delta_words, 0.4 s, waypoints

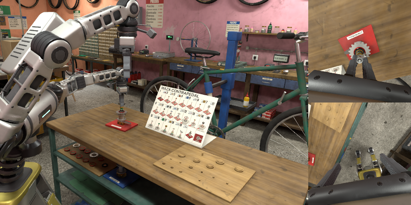R -88 164 870, 0 100 0, 4 0 -100, 110. L -196 504 1529, 0 100 0, -35 0 94, 17. Base. Camera 661, 1 31 95, 100 -3 0

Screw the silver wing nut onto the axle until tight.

R right 0 L down 1 cw 22 close 17 B500500500
